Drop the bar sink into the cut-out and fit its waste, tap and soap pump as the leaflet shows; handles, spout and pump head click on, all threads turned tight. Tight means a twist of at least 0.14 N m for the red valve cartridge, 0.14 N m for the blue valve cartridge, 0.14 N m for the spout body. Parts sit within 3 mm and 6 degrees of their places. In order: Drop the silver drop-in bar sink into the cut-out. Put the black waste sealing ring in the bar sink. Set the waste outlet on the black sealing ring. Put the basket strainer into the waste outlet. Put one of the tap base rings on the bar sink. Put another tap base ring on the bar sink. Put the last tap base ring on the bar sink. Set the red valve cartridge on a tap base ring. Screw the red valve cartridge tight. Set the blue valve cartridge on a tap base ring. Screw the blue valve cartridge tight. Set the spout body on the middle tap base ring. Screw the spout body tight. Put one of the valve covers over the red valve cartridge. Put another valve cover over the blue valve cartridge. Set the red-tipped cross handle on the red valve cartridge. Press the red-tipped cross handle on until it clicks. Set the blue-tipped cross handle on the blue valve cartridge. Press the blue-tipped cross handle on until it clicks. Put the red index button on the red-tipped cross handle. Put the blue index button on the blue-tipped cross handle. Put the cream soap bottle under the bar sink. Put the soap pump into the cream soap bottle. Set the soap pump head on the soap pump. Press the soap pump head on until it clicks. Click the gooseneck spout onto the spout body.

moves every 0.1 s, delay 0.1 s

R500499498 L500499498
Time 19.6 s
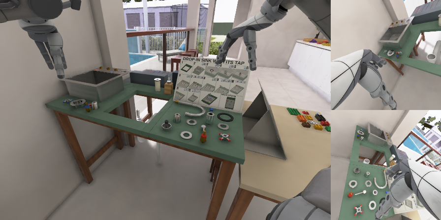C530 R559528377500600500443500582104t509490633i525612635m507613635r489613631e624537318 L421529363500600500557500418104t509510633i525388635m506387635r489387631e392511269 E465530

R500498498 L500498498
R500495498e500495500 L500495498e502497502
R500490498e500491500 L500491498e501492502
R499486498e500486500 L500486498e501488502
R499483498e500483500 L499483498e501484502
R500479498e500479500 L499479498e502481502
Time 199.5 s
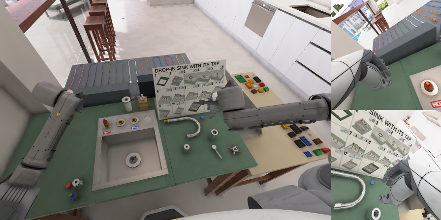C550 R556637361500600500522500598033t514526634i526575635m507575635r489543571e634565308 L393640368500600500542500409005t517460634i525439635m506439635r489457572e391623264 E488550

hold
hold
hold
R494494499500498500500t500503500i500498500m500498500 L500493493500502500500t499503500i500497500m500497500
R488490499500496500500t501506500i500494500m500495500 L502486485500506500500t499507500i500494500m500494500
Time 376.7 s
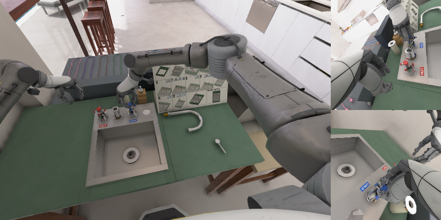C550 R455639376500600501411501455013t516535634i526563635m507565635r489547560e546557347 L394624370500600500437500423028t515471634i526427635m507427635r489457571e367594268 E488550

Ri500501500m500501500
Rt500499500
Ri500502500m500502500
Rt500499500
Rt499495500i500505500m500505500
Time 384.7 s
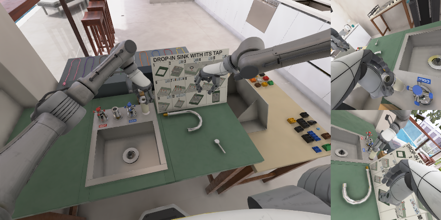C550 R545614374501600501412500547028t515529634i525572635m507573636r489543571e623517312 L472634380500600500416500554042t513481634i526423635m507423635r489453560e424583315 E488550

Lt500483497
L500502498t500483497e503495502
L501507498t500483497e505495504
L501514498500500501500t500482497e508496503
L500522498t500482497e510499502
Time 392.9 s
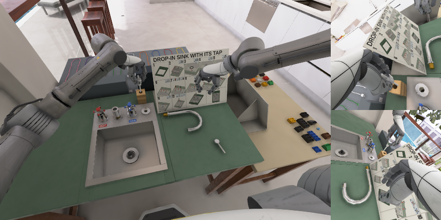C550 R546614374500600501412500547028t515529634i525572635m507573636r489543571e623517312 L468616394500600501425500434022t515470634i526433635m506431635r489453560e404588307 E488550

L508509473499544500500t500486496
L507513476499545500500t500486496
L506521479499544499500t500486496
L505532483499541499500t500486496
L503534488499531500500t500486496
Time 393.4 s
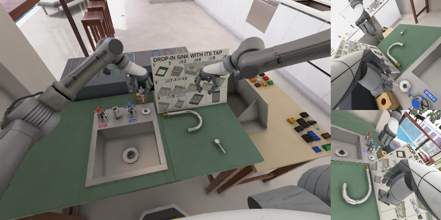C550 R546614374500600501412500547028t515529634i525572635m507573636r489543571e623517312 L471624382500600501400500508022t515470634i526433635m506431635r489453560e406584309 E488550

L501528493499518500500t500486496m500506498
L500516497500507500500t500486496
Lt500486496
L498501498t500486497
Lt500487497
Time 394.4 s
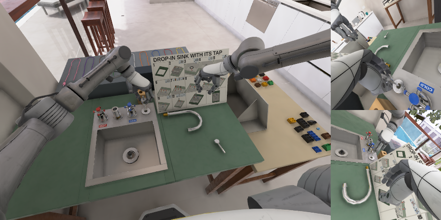C550 R546614374500600501412500547028t515529634i525572635m507573636r489543571e623517312 L472636380501600499405501531022t515470634i526433635m507431635r489453560e414586312 E488550

L500524498t500486496
L500525498t500487496
L499524499t500487496
L499523498t500486497
L499520498t500486497
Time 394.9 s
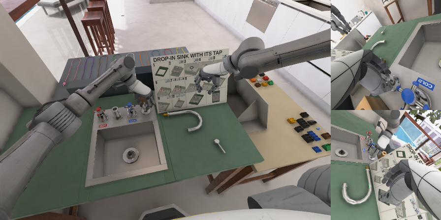C550 R546614374500600501412500547028t515529634i525572635m507573636r489543571e623517312 L472649380501600499405501531022t515470634i526433635m507431635r489453560e419590311 E488550

L499513498t500486497
L500506498t500486496
Lt500486496
Lt500487496
Lt500486496
Lt500486496
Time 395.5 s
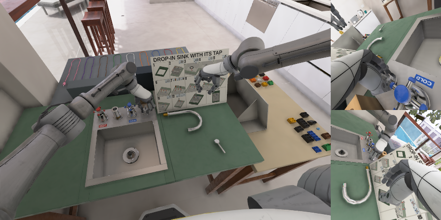C550 R546614374500600501412500547028t515529634i525572635m507573636r489543571e623517312 L472655380501600499405501531022t515470634i526433635m507431635r489453560e421592311 E488550

R500499500t499496500i500504500m500503499 Lt500493498i499504499m500503499
R501499503t499493500i500507500m500507499 Lt500500501i500501500m500501500
R503509503500499500500t498490500i500510500m500510500 Lt500501500i500499500m500499500
R507529498500498500500t498490499i500510500m500510500 Li500499500
R511540485500497500500t499493500e506526504 L499498499t500500499i500498500m500498500
R514537468500495500500e516526492 L500496499t500501500
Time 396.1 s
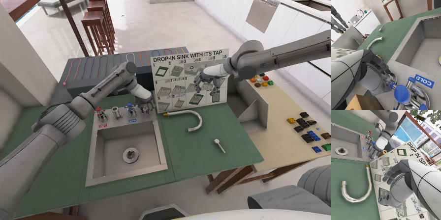C550 R548619375500600500411500546047t513520634i525582635m507582635r489543571e623519314 L473655380501600499405501531025t515472634i526431636m507430635r489453560e421592311 E488550

R515528454500494500500e522520482 L500491498t499505500i500494500m500494500
R514522447500494500500e522516478 L499484497t499506500i500492500m500493500r500502505
R514520445500494500500 L498472497500499500500t499504500r500503507
R513519446500494500500 L498459498500498500500t500501500r500503507
R512521448500494500500 L490453498500495500500i499499500r500501506e479484502
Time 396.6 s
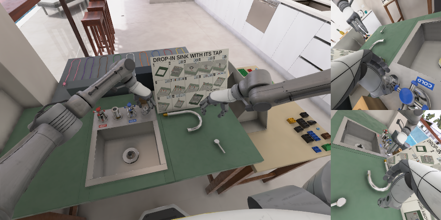C550 R556635353501600501407501537054t513516634i525585635m507585635r489543571e634530303 L472648380501600499405501530038t514477634i526423636m507423635r489455564e418591311 E488550

R511525452 L476457496500492499500
R508526462499497501500 L461466494500487499500r500500503
R504524477 L452476492499482499500
R500518491 L447485492499478500500
R500509497 L445490492500474500500
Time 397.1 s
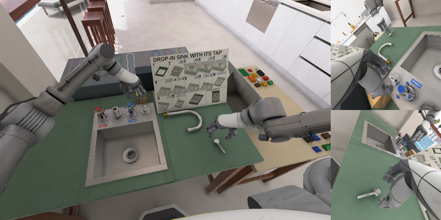C550 R561647333500600500405500530054t513516634i525585635m507585635r489543571e642539293 L458628379501600500401501511038t514477634i525422636m507422635r489457571e399587306 E488550

L445491492500470500500
L446492491500468500500
L446492491500469500500
L446492491500470500500
L446492492500473500500
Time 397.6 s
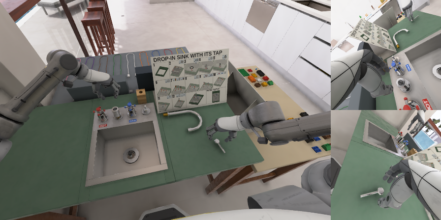C550 R562650332500600500405500530054t513516634i525585635m507585635r489543571e642541293 L430624375500600500409501459038t514477634i525422636m507422635r489457571e377590286 E488550

L446492492500477500500
L447494492500481501500
L448497492500486501500
L457503493500490500500
L473509495500494500500
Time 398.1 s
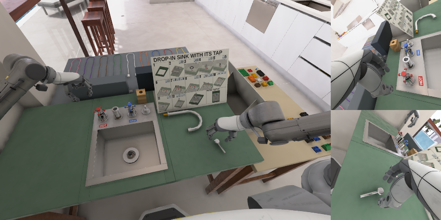C550 R562650333500600500405500530054t513516634i525585635m507585635r489543571e642541293 L401620371500600500432500426038t514477634i525422636m507422635r489457571e364588271 E488550

L488511497500497501500
L496505499500499501500
hold
hold
hold
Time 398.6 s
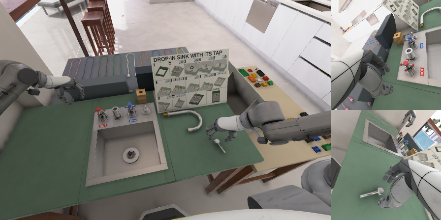C550 R562650333500600500405500530054t513516634i525585635m507585635r489543571e642541293 L394624370500600500437500422038t514477634i525422636m507422635r489457571e362589267 E488550

hold
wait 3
R500507500501498500500t501505500i500497500m500497500
R500515501501497500500t501508500i500493500m500493500
R500518500500497500500t502511500i500490500m500490500
R500516499t502512500i500489500m500489500
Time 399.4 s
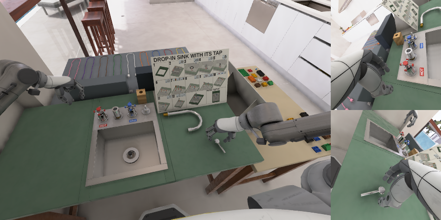C550 R562653333500600501404500528047t513519634i525583635m507583635r489543571e642544295 L394624370500600500437500422038t514477634i525422636m507422635r489457571e363589267 E488550

R500510499t502511500i500489500m500489500
Rt502510500i500489500m500489500
Rt500502500i500497500m500498500
Rt500504498i500499499m500498499r500500499
Rt501509497i499497499m500498498r500500497 L500499499
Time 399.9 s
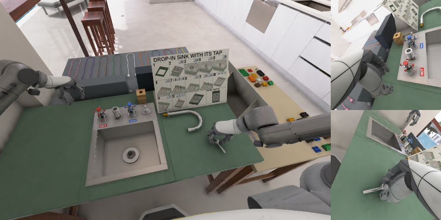C550 R562657333500600500404500527019t516533635i526568636m507567635r489543571e641547296 L394624370500600500437500422038t514477634i525422636m507422635r489457571e362589267 E488550

Rt501511496i499495498m500496498
Rt500507498i499496499m500497499r500500497
Rt500506499i499495499r500500497
Rt500506499m500497499r500500497
Rt500507498r500500497
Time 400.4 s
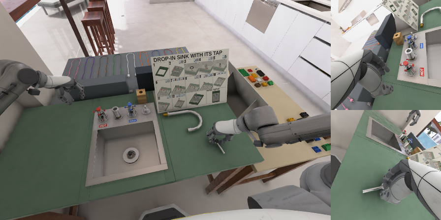C550 R562657333500600500404500527017t516535633i525569635m507567634r489543567e641547296 L394624370500600500437500422038t514477634i525422636m507422635r489457571e362589267 E488550

Rt500509498i500494499m500496499r500501497
Rt500509497r500501497
Rt500509498r500501497
Rt500510498i499494498m500496499
Rt500510498m500495499r500501498
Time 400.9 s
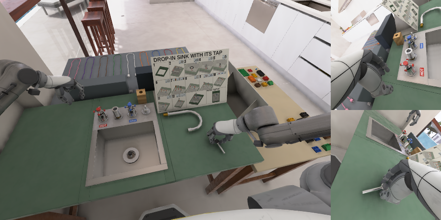C550 R562657333500600500404500527016t516535634i526568636m507567634r489545562e641547296 L394624370500600500437500422038t514477634i525422636m507422635r489457571e363589267 E488550

Rt500511497i499493498
Rt500512496m500495498r500502499
R500498499t501513496
R500493499t500513496m499494498
R497486500t500513496i499492498
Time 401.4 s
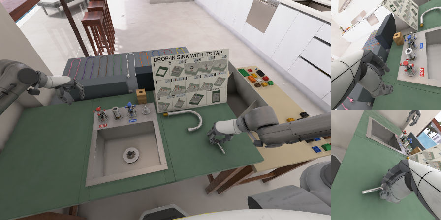C550 R562657333500600500404500527016t516535634i526568635m507566635r489547560e641547296 L394624370500600500437500422038t514477634i525422636m507422635r489457571e363589267 E488550

R484480507500501500500t500513497
R470477514500502500500t500513497
R459481520500502500500t501513496e482503530
R454486523500502500500t501514496
R452489525500502500500t501514496
